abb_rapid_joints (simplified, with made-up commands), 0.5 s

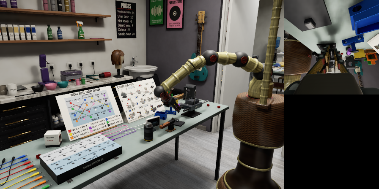R joints -50 64 12 53 -25 95 -26, 517 392 79, -8 -76 -65, 99 -11 0, 13. Torso joints 238. Base. Camera -264 1743 629, 62 -74 -27, -77 -64 -1
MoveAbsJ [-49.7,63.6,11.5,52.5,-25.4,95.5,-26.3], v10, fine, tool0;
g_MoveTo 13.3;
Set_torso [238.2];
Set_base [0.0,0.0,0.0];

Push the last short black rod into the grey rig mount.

MoveAbsJ [-49.0,61.5,13.0,55.3,-25.9,93.7,-26.0], v40, fine, tool0;
g_MoveTo 6.4;
Set_base [0.0,-0.1,0.0];
